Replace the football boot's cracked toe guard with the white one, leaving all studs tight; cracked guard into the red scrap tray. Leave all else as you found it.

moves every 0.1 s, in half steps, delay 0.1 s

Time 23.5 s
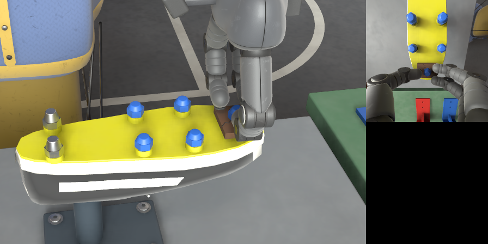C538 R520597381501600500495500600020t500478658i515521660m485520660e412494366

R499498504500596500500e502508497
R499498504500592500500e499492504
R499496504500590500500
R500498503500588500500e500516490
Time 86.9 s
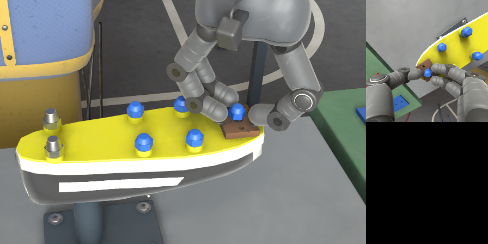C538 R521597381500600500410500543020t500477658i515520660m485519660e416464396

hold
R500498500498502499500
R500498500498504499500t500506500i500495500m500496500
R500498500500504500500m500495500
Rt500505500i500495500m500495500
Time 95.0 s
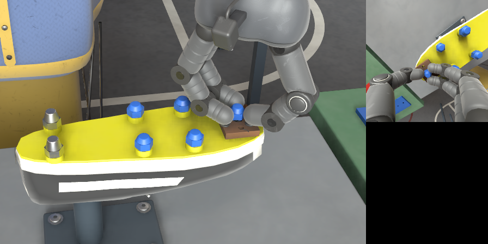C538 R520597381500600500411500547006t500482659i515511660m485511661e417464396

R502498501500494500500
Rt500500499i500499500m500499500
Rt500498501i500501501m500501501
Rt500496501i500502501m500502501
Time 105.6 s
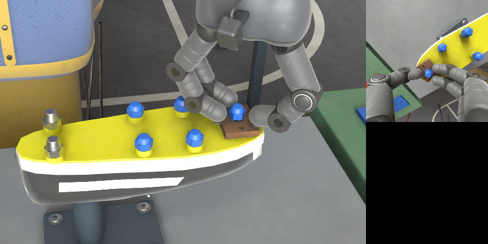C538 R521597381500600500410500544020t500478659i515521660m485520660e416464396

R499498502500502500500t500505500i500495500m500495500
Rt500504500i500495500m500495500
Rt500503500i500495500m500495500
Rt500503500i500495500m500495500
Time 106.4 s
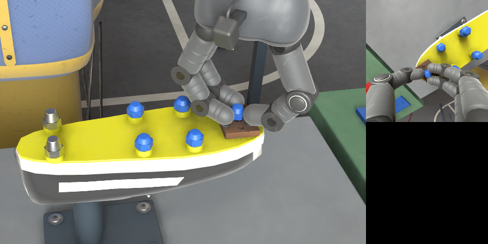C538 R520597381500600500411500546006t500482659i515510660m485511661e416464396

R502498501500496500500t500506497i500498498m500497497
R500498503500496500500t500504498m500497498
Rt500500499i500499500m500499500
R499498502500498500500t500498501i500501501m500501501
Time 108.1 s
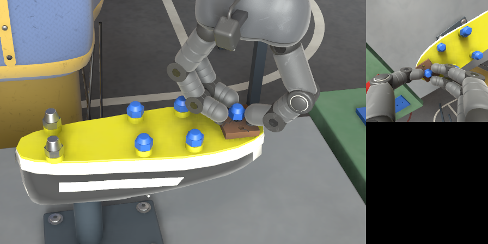C538 R521597381500600500411500545012t500483659i515517660m485517660e417463397

Ri500495500m500495500
R500498503t500498500i500495500m500495500
Ri500495500m500495500
Ri500499500m500494500
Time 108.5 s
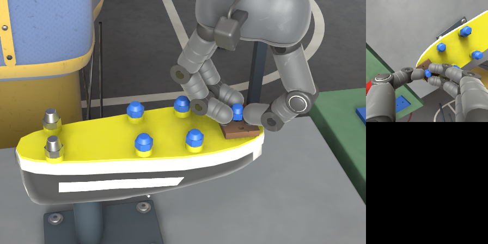C538 R521597381500600500411500546007t500483659i515512660m485512661e417463397

Rt500501499i500499499m500499499
R502498501500498500500t500504498i500498498m500499498
R502498501499496502500t500505498i500497498m500498497
R502498501499496502500
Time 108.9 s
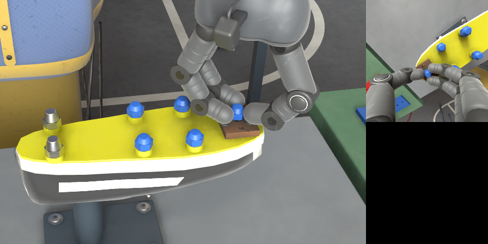C538 R521597381500600500411500545005t500484658i515511660m485511660e416463397

R500498503498496499500t500501499i500500499m500500499
Rt500496500i500505500m500506500
Rt500494501i500509500m500509500
Rt500494501i500509501m500509501
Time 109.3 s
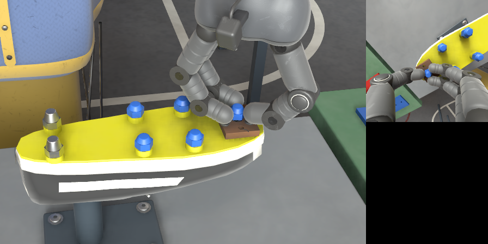C538 R521597381500600500410501543011t500482658i515515660m485515660e417463397

hold
Ri500502500
Rm500501500
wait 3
R500498500500504500500
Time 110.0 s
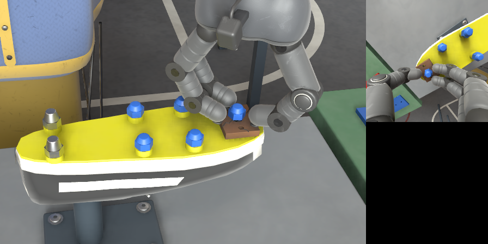C538 R521597381500600500410500543021t500478659i515521660m485521660e417463397

R498498499500508500500t500505500i500496500m500496500
Ri500495500m500495500
Rt500505500m500495500
Rt500504500i500495500m500495500
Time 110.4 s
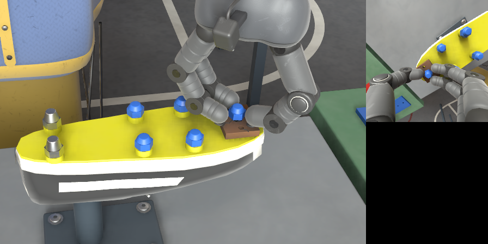C538 R521597380500600500411500546013t500482659i515517660m485517660e416463397

Ri500495500m500495500
Rt500503500i500495500m500495500
Rt500498500i500495500m500494500
Ri500495500m500494499
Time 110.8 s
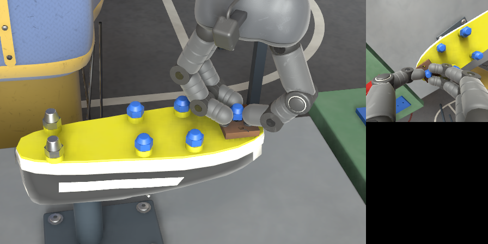C538 R521597380500600500411500546006t500484659i515511660m485513661e416463397

Rt500501500i500500499m500498499
R502498501500496500500t500504499i500499499m500498498
Rt500506497i500498498m500497497
R502498501500496500500t500504498
Rt500500499i500499500m500498500
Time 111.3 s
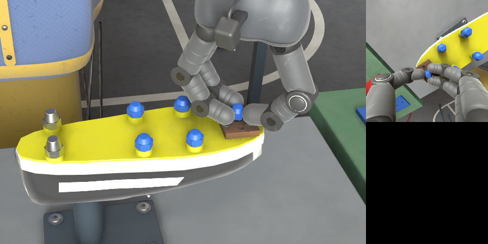C538 R521597380500600500410500544004t500485659i515510660m485512661e417463397

R499498502500498500500t500497501i500501501m500500501
Rt500496500i500502500m500502500
Rt500495501i500504500m500503500
Rt500495500i500505500m500505500
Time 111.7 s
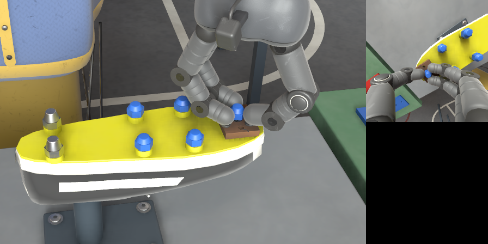C538 R520597380500600500410500543007t500483659i515511660m485513661e416463397

R500498503t500496500i500509500m500509500
Rt500498500i500507500m500509499
hold
Rm500501499
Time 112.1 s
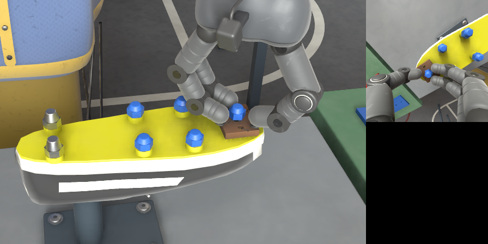C538 R521597380500600500410500543020t500478659i515519660m485521661e417463397

Rm500498500
hold
R499498502500502500500
R500498503500506500500t500505500i500496500m500496500
Ri500495500m500495500
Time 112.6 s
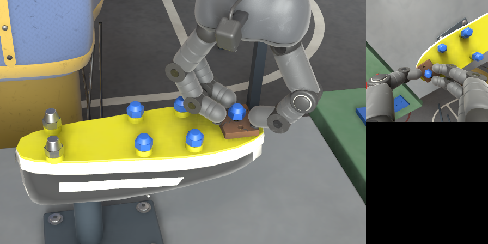C538 R521597381500600500411500545019t500478659i515520660m485520660e417463397

Rt500505500i500495500m500495500
Rt500504500i500495500m500495500
Rt500503500i500495500m500495500
Rt500503500i500495500m500495500
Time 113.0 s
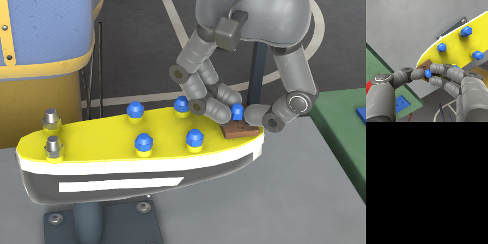C538 R521597381500600500411500545009t500484659i515514660m485515660e417463397

Rt500499499i500495500m500495500
R499498502i500500499m500495500
Rt500501499i500499499m500499499
R500498503500498500500t500504499i500498499m500499499
R500498503500496500500t500505498i500497499m500498498
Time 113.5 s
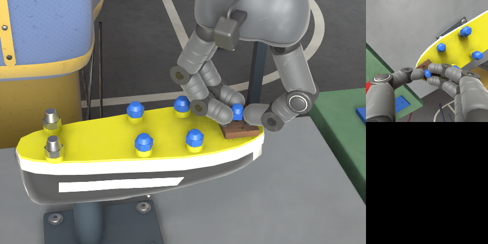C538 R520597381500600500411500545006t500483659i515512660m485511661e416463396

R499498502500496500500t500503499i500498499m500498499
R499498502t500500499i500499500m500499500
Rt500498500i500501500m500501500
Rt500497500i500503500m500502500
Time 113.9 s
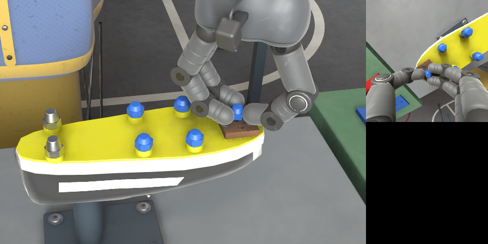C538 R521597381500600500410500543006t500483659i515512660m485512660e416463397

Rt500496500i500504500m500504500
Rt500495500i500505500m500505500
Ri500507500m500509500
Rm500507500
Rm500504500
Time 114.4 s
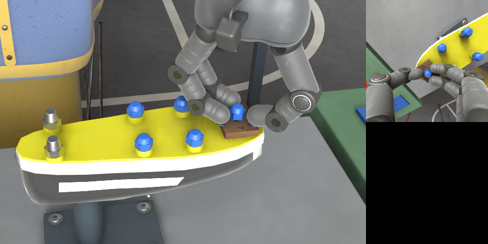C538 R520597381500600500410500543018t500478659i515518660m485519660e416463397

hold
hold
R500498503500502500500
R500498503500504500500t500506500i500496500m500495500
R500498503499504502500i500495500
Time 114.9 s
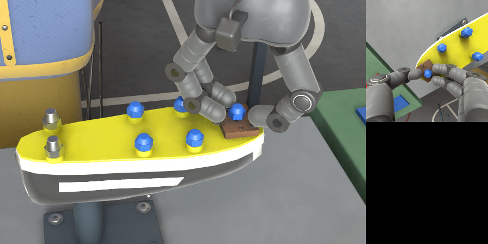C538 R521597381500600500410500544020t500478659i515520660m485521660e416463396

Rt500506500i500495500m500495500
Rt500504500i500495500m500494500
Ri500495500m500495500
Rt500497500i500495500m500494500
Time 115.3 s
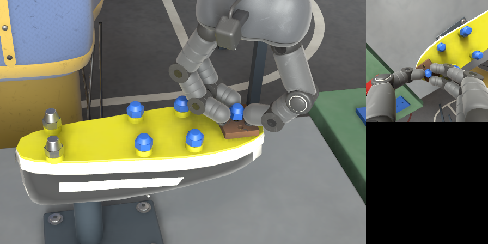C538 R521597381500600500411500545008t500484659i515514660m485514661e417463397

R499498502i500499500m500494500
Rt500500499i500499499m500499499
Rt500504499i500498499m500499499
R502498501500498500500t500506498i500497498m500498497
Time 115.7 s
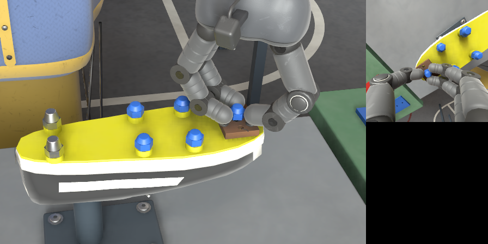C538 R520597381500600500411500545007t500483659i515512660m485511661e417463397

R502498501500496500500t500504498
R499498502500496500500t500502499i500498499m500498499
Rt500499500i500499500m500499500
Rt500498500i500501500m500501500
